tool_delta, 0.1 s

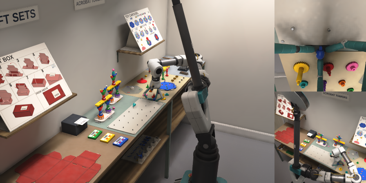R 130 1025 2122, -3 98 17, -61 -15 78, 28, tips 0 -21 167, 17 10 167, -18 10 167. Camera 1002, 0 40 91, 100 0 0

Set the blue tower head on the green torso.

R500500501500500500495t500503501i497498500m503498500
